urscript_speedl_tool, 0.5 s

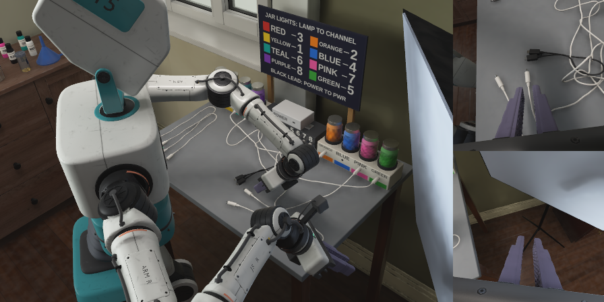R 188 849 632, 62 76 17, 27 0 -96, 17. L 23 947 1003, -40 78 48, 77 0 64, 16. Base. Camera 1801, -5 62 78, 100 9 0

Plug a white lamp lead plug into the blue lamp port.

speedl(in_tool([0.000, 0.000, 0.000, 0.00, 0.00, 0.00]), a=5) # right
rq_move(222) # right
speedl(in_tool([0.020, 0.000, 0.098, -0.02, 0.00, 0.02]), a=5) # left
rq_move(203) # left
set_base([0.000, 0.000, 0.000])
